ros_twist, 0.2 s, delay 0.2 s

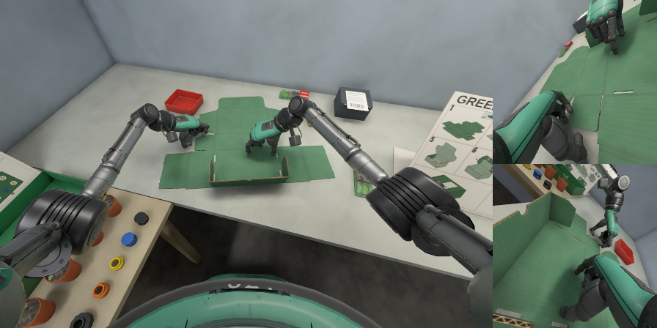R 550 -36 17, 3 0 -100, 8 100 0, 46, tips 16 5 125, 15 88 125, 6 44 73, -10 40 65, -21 39 58. L 611 202 2, 7 -7 -100, -68 72 -10, 27, tips 16 -17 106, 16 -76 108, 6 -43 74, -10 -40 66, -22 -39 60. Base. Head 1 51. Camera 102 2 569, 58 1 -81, 2 -100 0

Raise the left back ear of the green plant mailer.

right_twist: {linear: {x: 0.000, y: 0.000, z: 0.000}, angular: {x: 0.00, y: 0.00, z: 0.00}}
right_gripper: {position: 0.048}
right_thumb: {thumb_x: 0.000, thumb_y: 0.000, thumb_z: 0.000}
right_index: {index_x: 0.000, index_y: 0.000, index_z: 0.000}
right_middle: {middle_x: 0.000, middle_y: 0.000, middle_z: 0.000}
right_ring: {ring_x: 0.000, ring_y: 0.000, ring_z: 0.000}
right_little: {little_x: 0.000, little_y: 0.000, little_z: 0.000}
left_twist: {linear: {x: -0.001, y: -0.006, z: -0.002}, angular: {x: 0.01, y: -0.01, z: 0.00}}
left_gripper: {position: 0.027}
left_thumb: {thumb_x: 0.000, thumb_y: 0.000, thumb_z: 0.000}
left_index: {index_x: 0.000, index_y: 0.000, index_z: 0.000}
left_middle: {middle_x: 0.000, middle_y: 0.000, middle_z: 0.000}
left_ring: {ring_x: 0.000, ring_y: 0.000, ring_z: 0.000}
left_little: {little_x: 0.000, little_y: 0.000, little_z: 0.000}
cmd_vel: {linear: {x: 0.000, y: 0.000}, angular: {z: 0.00}}
head: {pan: 0.00, tilt: 0.00}
